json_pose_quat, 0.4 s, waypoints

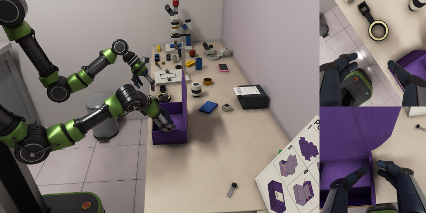R 662 25 866, 61 -2 -79, -3 -100 0, 20, tips 0 -20 145, 12 17 146, -12 18 146. L 556 340 883, 19 21 -96, 77 -64 1, 69, tips 0 43 145, 12 -42 147, -12 -42 147. Base. Camera 647 -809 1482, -2 85 -53, 100 -2 -8
{"right": {"position": [0.662, 0.025, 0.866], "rotation": [0.006, 0.946, -0.014, 0.324], "gripper": 0.020, "thumb": [0.000, -0.020, 0.145], "index": [0.012, 0.017, 0.146], "middle": [-0.012, 0.018, 0.146]}, "left": {"position": [0.556, 0.340, 0.883], "rotation": [0.057, -0.896, -0.421, -0.130], "gripper": 0.069, "thumb": [0.000, 0.043, 0.145], "index": [0.012, -0.042, 0.147], "middle": [-0.012, -0.042, 0.147]}, "base": [0.000, 0.000, 0.000]}

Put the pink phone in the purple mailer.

{"right": {"position": [0.599, -0.125, 0.874], "rotation": [0.029, 0.951, -0.144, 0.272], "gripper": 0.023, "thumb": [0.000, -0.021, 0.146], "index": [0.012, 0.019, 0.146], "middle": [-0.012, 0.020, 0.146]}, "left": {"position": [0.548, 0.363, 0.884], "rotation": [0.061, -0.880, -0.456, -0.114], "thumb": [0.000, 0.044, 0.145], "index": [0.012, -0.043, 0.147], "middle": [-0.012, -0.043, 0.147]}}
